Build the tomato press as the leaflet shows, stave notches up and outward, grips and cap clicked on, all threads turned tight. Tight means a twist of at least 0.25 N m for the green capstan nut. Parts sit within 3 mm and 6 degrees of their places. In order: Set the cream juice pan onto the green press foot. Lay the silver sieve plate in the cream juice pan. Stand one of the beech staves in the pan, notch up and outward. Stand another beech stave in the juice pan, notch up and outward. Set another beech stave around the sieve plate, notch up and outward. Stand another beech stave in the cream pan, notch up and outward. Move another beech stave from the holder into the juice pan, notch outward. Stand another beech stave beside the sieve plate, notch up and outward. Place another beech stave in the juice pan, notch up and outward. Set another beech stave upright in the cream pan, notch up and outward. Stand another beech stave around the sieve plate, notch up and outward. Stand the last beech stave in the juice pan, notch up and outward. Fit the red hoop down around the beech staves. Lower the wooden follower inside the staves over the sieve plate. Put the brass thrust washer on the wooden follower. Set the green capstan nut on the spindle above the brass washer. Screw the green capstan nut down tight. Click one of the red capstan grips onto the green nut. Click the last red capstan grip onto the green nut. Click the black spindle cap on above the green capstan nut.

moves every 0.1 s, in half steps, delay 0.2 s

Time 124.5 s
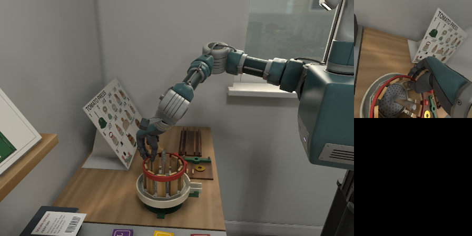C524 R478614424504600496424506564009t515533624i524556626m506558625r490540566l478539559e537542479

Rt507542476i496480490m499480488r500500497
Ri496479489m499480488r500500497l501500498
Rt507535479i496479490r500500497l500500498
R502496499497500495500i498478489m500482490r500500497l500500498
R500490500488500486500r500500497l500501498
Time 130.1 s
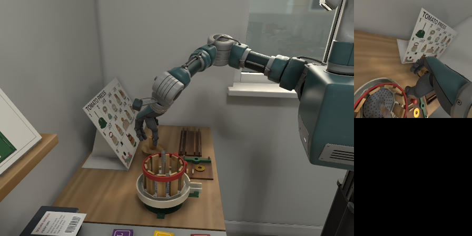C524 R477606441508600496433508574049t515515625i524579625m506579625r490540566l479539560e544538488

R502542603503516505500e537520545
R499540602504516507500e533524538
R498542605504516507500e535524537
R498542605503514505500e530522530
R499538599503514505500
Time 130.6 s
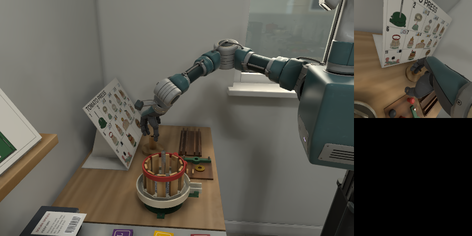C524 R477617469503600498443503582050t515514625i524579625m506579625r490540566l479539560e554544499

R500532579502512503500
R500522558502510503500
R500510529
hold
hold
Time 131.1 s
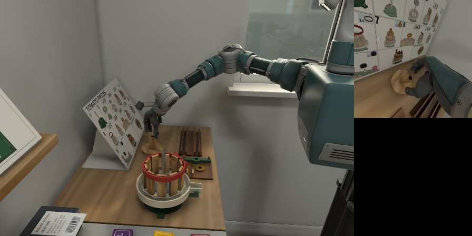C524 R476625490500600500452500588050t515514625i524579625m506579625r490540566l479539560e559548504

hold
hold
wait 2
R501496497
hold
R501498497
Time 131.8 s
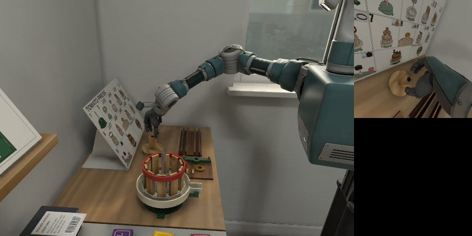C524 R476625490500600500452500588050t515514625i524579625m506579625r490540566l479539560e559548504

hold
R501502497t500504500i500497500m500497500
R501514497t500510500i500492500m500491500
R503530498t500513500i500488500m500488500
R503534498t500502500i500499500m500499500
R503528498t501508498i499496499m500496498r500500499l500500499
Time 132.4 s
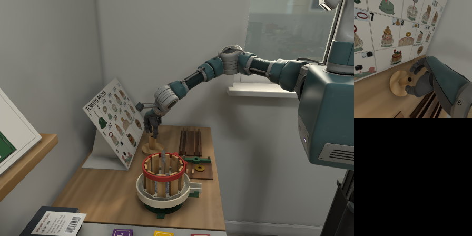C524 R476628490500600500452500588033t515523625i524572625m506571626r490540566l479539560e558550503

R501514497t501508498i499496499m500495498r500500497l501500498
Rt501509498i500494499l501500497
R502500499t500508498m500495499r500500497
R502496499t500509498i500497500m500495499r500500497l500500498e497494499
R501472497t500510498i499496500m500494499l500501498
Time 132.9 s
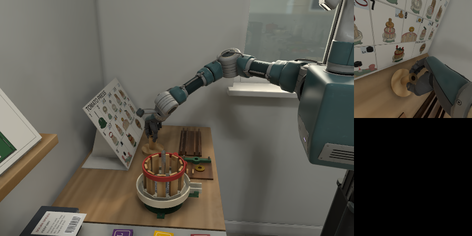C524 R476632490500600500452500588026t515527624i524568625m507569625r490540563l479539557e558552503

R501446494t500511497i499496499m499493498r500500497l500501498
R507428474500492500500t501513497i499494499m499491498l501501498
R511422452500484500500r500501497l500501498e511462505
R515424429502480499500t501514496m500491497l500501498e503458498
R516428419502476499500t501517495i499493498m500490496r500501498l500501498e502462496
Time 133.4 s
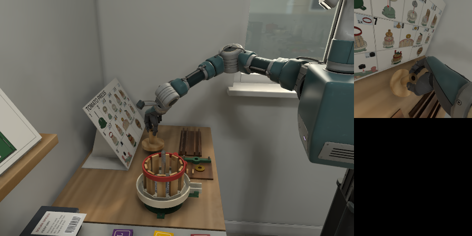C524 R477620486499600500448500585025t515528624i523567625m506569625r490541559l479540554e560545504

R517430414500474500500t501518495l500501498e497466492
R518432416500474500500t501519494i499491497m500489496r499501499e495466489
R518432416500474500500r499501499e494464487
R518434416500474500500i499492498e493468486
R517432414500474500500e490466482
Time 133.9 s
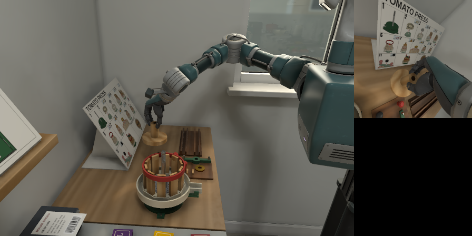C524 R481602465499600501430499571024t515528624i523566625m506568625r490542557l478542551e559535502

R517432414499476498500e488466479
R518432416499476498500e489464476
R517434414500474500500e488466475
R519442410500472500500e484470472
R520452404500472500500e478474467
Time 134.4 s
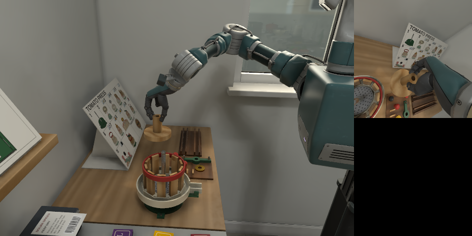C524 R485585443499600501416499554024t515528624i523566625m506568625r490542556l478542551e556526496

R521476399500474500500e471482461
R521496399500474500500e466490457
R521510409499476498500e469498461
R517512426499482498500
R511508456500490500500
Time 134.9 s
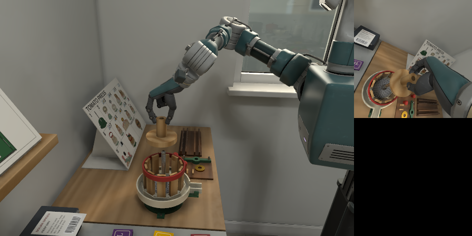C524 R490580419499600501405499532024t515528624i523566625m506568625r490542556l478542551e549521486

hold
hold
R502500499
hold
R501508497499500503500
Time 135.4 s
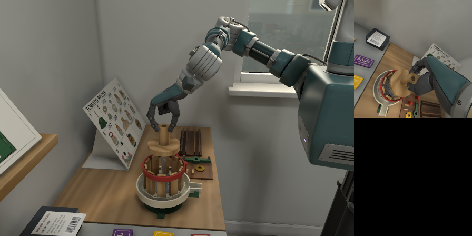C524 R491581414499600501404499528024t515528624i523566625m506568625r490542556l478542551e546521483

R501516497501500504500
R502524499
R501526497
R502536496
R502546496
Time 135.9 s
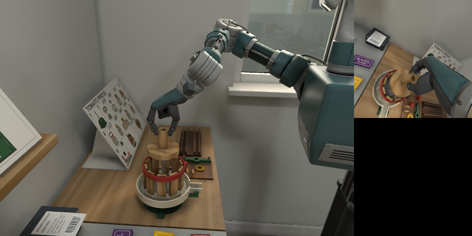C524 R491586414498600501404498528024t515528624i523566625m506568625r490542556l478542551e545524483

R503552498e489524498
R502554499e489526498
R502554496e488528496
R502556496e488532496
R502552496e489528495
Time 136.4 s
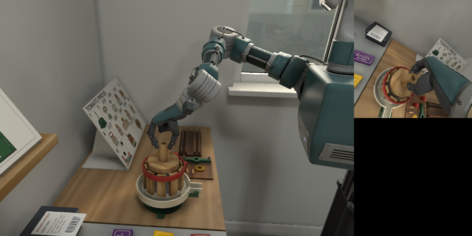C524 R491599414498600501404498528024t515528624i523566625m506568625r490542556l478542551e542530483

R502548499
R502540499
R502528499
R502514496
hold
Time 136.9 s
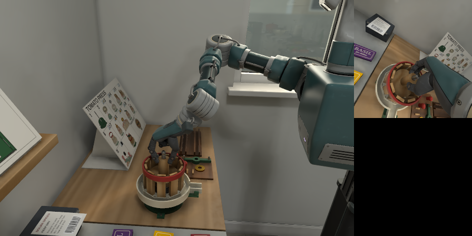C524 R491611414498600501404497528024t515528624i523566625m506568625r490542556l478542551e540537482

hold
R502500499
hold
hold
Rt501509498i500496499m500494498
R501498497t500499500i500499500m500499500
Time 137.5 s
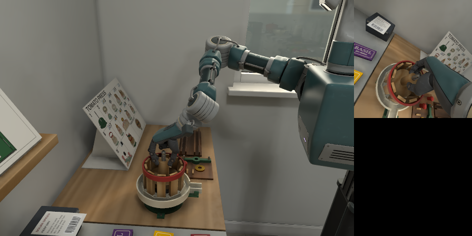C524 R491611414498600501404497528025t515527624i524566625m506568625r490542556l478542551e540537482

Ri500501500m500501500
R502492496t500499500i500502500m500502500
R503470498t500499500i500503500m500502500
R502448499t500498500i500503500m500503500
R501436497t500492500i500508500m500508500r500499502l501498502
R501440497t500492500m500506500r500498506l500499503e512464504
R501460497i500505500l500498506
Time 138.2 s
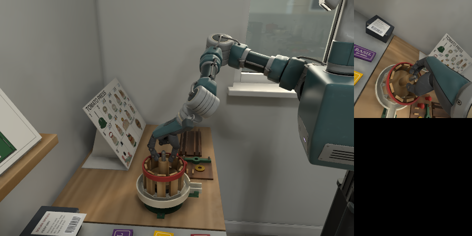C524 R491604414497600501404497528032t515524624i524570625m506572625r490542556l478542551e542533483

Rt500497500i500502500l500499504
Rr500500502
Rr500500502l501500502
hold
Rr500500502
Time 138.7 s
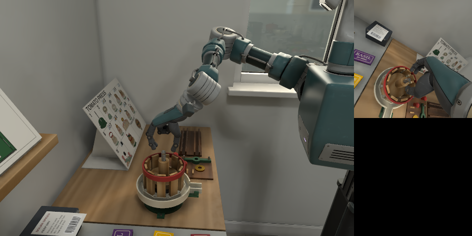C524 R491597414498600501404497528045t515517624i524577625m506577626r490540563l478539557e543530483

Rr500500502l500500501
Rl500500501
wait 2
Rt500499500i500502500m500499499
Rt500493501i498509501m499490495
Rt500483501i495519501m499475480
Rt500476499i493523499m500469461
Rt500479498i494518497m500481462
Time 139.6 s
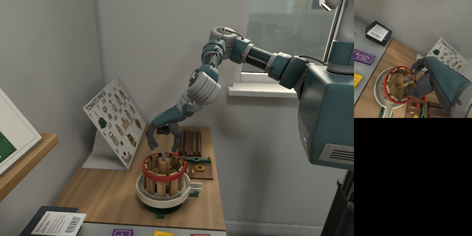C524 R491598414498600501404497528052t515509625i522588627m506564617r490540566l478539559e543530483

Rm501493476
Rm501499489
Rm500499494
hold
R510500508500488500500t500505501i499494501m500500498
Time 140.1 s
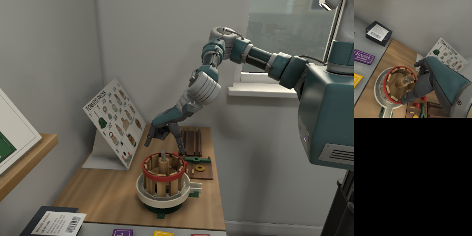C524 R491597414498600501404497528070t515488623i516603625m506544576r490540566l478539559e543530483

R525500526497464499500t500511502i499489501
R539500544496446501500t500513501i500489500
R544498550494436502500t500511498i500494498e593514599
R545500549494434499500t500510493i500493490
R543504546493432497500t500511486i500490484
